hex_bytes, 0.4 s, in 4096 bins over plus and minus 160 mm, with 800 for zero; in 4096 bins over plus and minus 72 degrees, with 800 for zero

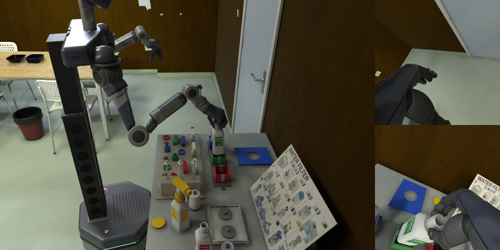R 149 747 1185, 11 99 11, 98 -9 -15, 18, tips 16 30 124, 24 63 125, 6 63 125, -10 43 56, -22 42 51. L -218 673 1931, 0 100 0, -59 0 -81, 96, tips 15 12 123, 21 -106 124, 4 -106 125, -13 -107 122, -28 -104 102. Base. Camera 986, 0 53 85, 100 0 0

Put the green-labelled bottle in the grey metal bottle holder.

7EA7F98567D682B811F88800800800800800800800800800800800800800800800800800800800800800000800800800800800800800800800800800800800800800800800800
